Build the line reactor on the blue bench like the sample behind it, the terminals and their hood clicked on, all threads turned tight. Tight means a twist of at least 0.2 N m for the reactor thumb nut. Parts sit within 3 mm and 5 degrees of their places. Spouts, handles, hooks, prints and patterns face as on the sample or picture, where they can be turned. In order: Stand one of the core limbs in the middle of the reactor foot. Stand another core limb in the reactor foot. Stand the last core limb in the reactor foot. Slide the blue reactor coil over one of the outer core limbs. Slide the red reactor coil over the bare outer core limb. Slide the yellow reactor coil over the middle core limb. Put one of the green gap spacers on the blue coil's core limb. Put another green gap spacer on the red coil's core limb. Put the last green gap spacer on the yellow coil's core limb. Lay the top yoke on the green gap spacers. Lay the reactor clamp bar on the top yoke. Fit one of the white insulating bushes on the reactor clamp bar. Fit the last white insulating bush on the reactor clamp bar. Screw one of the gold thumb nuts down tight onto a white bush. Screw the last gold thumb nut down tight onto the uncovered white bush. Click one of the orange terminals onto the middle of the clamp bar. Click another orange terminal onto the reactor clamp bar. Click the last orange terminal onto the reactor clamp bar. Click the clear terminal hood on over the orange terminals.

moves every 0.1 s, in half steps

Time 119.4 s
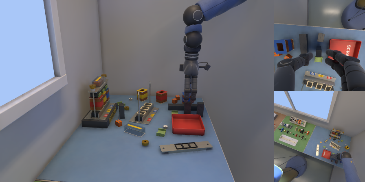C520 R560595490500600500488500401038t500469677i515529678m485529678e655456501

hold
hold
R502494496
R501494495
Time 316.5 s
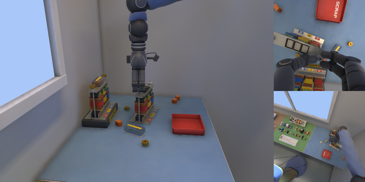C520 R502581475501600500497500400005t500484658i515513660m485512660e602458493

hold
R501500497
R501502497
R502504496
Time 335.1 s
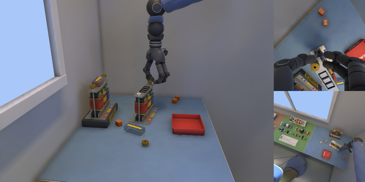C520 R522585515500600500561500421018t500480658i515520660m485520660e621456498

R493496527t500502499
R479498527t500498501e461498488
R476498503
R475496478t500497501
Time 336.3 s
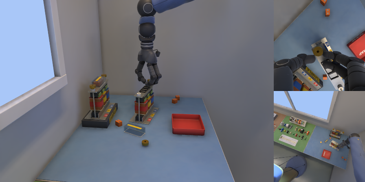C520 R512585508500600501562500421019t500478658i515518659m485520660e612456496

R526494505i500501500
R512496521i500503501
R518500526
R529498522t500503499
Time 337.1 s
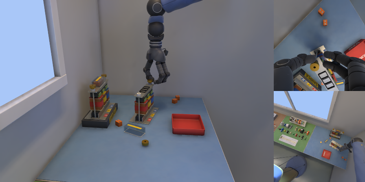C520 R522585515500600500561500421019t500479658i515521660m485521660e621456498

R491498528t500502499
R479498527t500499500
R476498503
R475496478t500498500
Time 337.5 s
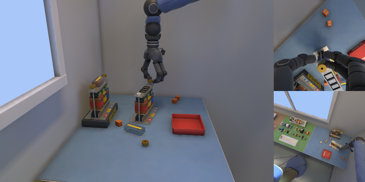C520 R519585519501600500562500421022t500479658i515521660m485527661e617456497

R467496464t500499500m500493499
R458498464m500491498
R456498473m500491497
R460494475m500496499
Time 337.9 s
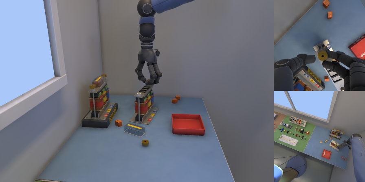C520 R510585512501600500562500421023t500478658i515529663m485519659e610457496

R483494475i500491497m500501500
R512496477i500489497
R531496482i500492497e520496507
R537494487i500497499
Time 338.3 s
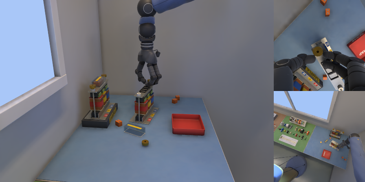C520 R512585508500600501562500421019t500478658i515518659m485520660e612456496

R525494506i500501500
R512496521
R518498526i500502501
R529498522
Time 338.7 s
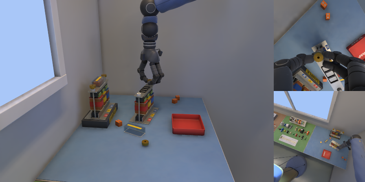C520 R515585512500600500562500422022t500476659i515520659m485520660e615456497

R538498510t500503499
R539498500t500504499
R526496505t500505498
R511496519t500506498
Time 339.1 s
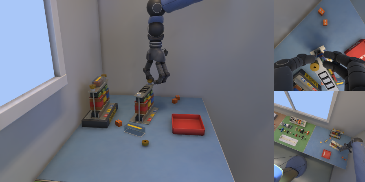C520 R522585515500600500561500421019t500478658i515520660m485520660e621456498

R491496528t500502499
R479498527t500499500
R476498503t500498501
R475498478
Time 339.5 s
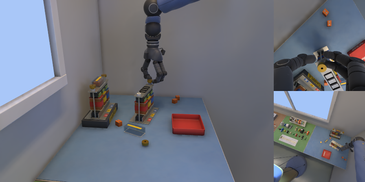C520 R519585519500600500562500421023t500478658i515520660m485527661e617456497

R467498464m500493499e461498488
R458498464m500491498
R456496473m500491498
R460494475m500497499
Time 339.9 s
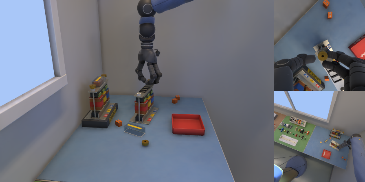C520 R511585512501600500562500421024t500478659i515529663m485519660e610456496

R481494476i500491497m500501500
R509496476i500489496
R532496479i500491497
R538496489
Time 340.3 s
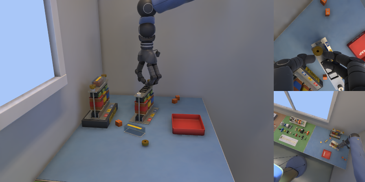C520 R512585508500600501562500421019t500478659i515518659m485520660e612456496

R527496507i500501500
R512496521
R518498526i500503501
R529498522t500502498
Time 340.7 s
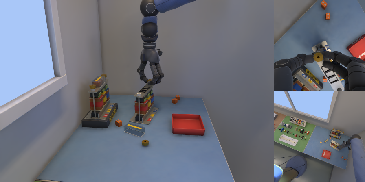C520 R515585512500600500562500422022t500476660i515520660m485520660e615456497

R539498512t500503498
R540498502
R529496506t500506497
R513496518t500507497
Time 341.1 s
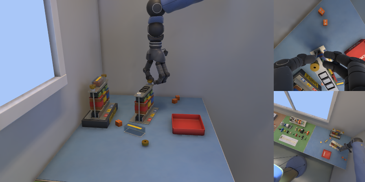C520 R522585515500600500562500421020t500478658i515521660m485520660e621457498

R493496527t500502499e474498492
R479498527t500499501
R474498504
R477498477
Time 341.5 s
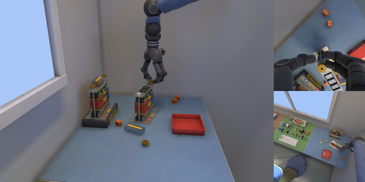C520 R519586519501600500562500421022t500479658i515521660m485526661e617456497

R478496467m500494499
R482494469m500492498
R490496483m500492498
R498496492
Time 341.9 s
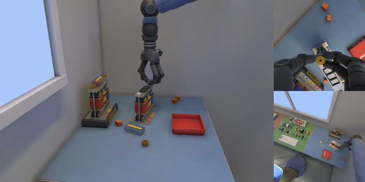C520 R515586514500600500562500421020t500478658i515521660m485520660e614456497

Rm500498499
hold
R503496498500494500500t500498500i500501500m500501500
R502496496500462500500m500502500
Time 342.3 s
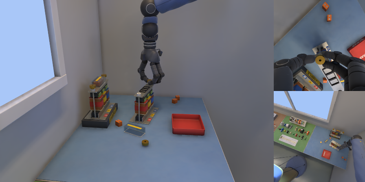C520 R515586514500600500566500425021t500477659i515521660m485520660e614456497

R502496496500426500500
R502496496500410500500m500502500
R501496495500414500500e483486494
R500496496500448500500
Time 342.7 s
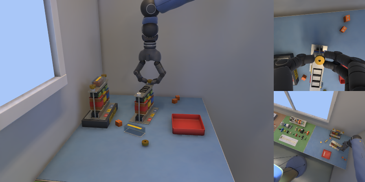C520 R515586514500600500597500477023t500476658i515522660m485522660e613454496

R501494497500482500500
R503496498
hold
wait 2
Rt500506500i500495500m500495500
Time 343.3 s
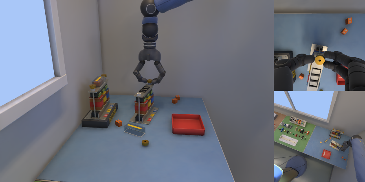C520 R515586514501600500598499480023t500476658i515522660m485522660e613453496

hold
Rt500501500i500495500m500495500
R502496496i500499500m500499500
Rt500507496i500494497m500494497
Rt500516491i500489493m500488493
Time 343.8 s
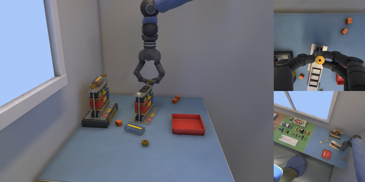C520 R515585514501600500598499480017t500479658i515517660m485518660e613453496

Rt500521488i500484491m500484491
hold
R502494496500508500500t500519489m500484492
R502494496500540500500
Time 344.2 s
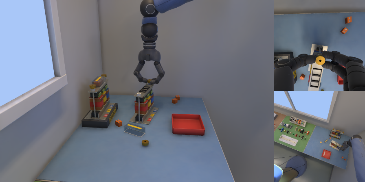C520 R515586514501600500596499474013t500481658i515516659m485516659e613453496

R503494498500572500500
R503494498501588502500i500485493m500486493
R503494498502592499500
R503494498500592500500
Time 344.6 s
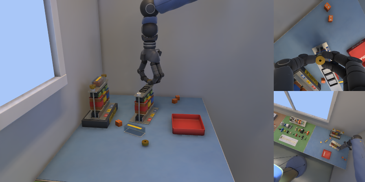C520 R515586514501600500560499420012t500481658i515515659m485516659e614457497

R502494496500590500500e493508500
R505494497500590500500
R502494496500588500500
R502494496502576499500
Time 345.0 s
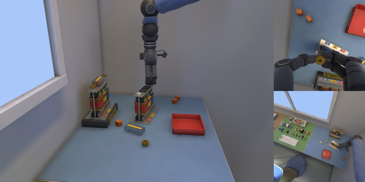C520 R516586514501600500498500400012t500481658i515515659m485516659e615459497

R502494496500562500500
R502494496500556500500
R502494496500554500500e492504498
R502494496500554500500
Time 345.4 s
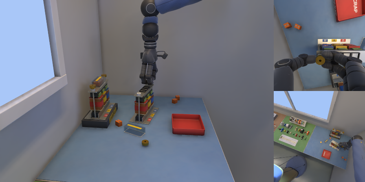C520 R516586514501600499456500410012t500481658i515515659m485516659e616460497

R502494496502554499500
R502494496502554499500
R501494497500554500500
R502494496501554502500
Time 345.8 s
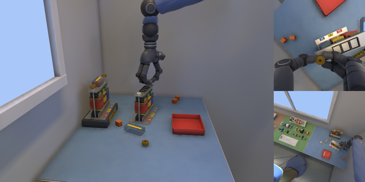C520 R516586514501600500427500432012t500481658i515515659m485516659e616462497

R502494496501554502500
R501494497500554500500e489504497
R501494497500552500500i500488493m500484492
R501496497500500500500
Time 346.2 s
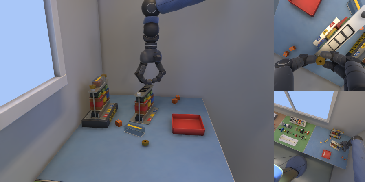C520 R516586513500600500406500465012t500482658i515512659m485519660e618462497

Ri500490494m500481490
hold
hold
hold
R502496499500502500500
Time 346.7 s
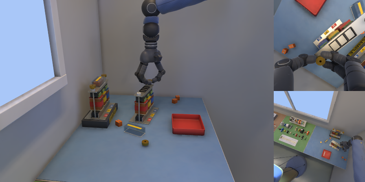C520 R516586513500600500410500457012t500482658i515512659m485519659e618462497

R501496497500516500500
R501496497500526500500
R501496497500520500500
hold
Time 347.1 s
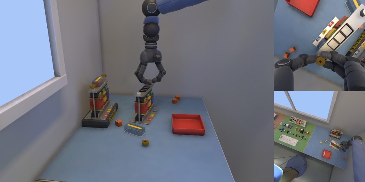C520 R516586513500600500405500469011t500482658i515511659m485519660e618463498

R500496500
hold
Ri500492495
R500496500499508498500
R500496500499516498500
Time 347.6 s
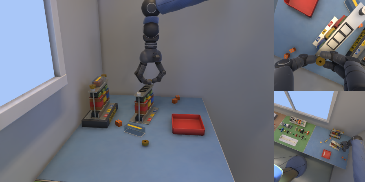C520 R516586513500600500404500473011t500482658i515510658m485519660e618463497

R500496500500512500500
R500496500500506500500
hold
hold
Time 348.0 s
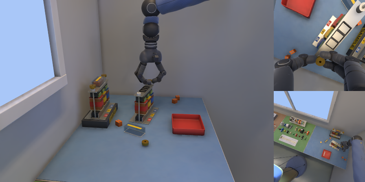C520 R516586513500600500403500476010t500482658i515509658m485519660e618463497

R501494502500512500500
R502494499500522500500i500495496m500480489
R503496501499518498500
hold
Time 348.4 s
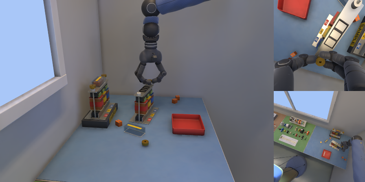C520 R516586513500600500401500487010t500482657i515508658m485520659e618464497

R501494502
hold
R501494502500502500500
R501494502500508500500
R501494502500514500500
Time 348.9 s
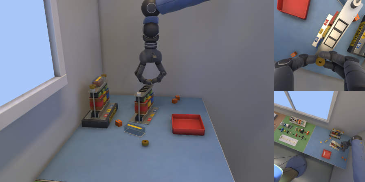C520 R516586513500600500401500489010t500482657i515508658m485520659e618464497

hold
Ri500497498m500478489
hold
hold
R503494501497510499500
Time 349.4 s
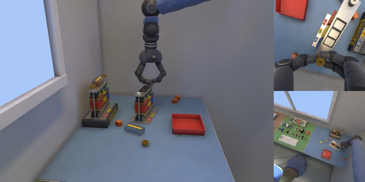C520 R516586513500600501400500492010t500482657i515508658m485520660e618464497

R503494501497514499500
R501494502500510500500
hold
hold
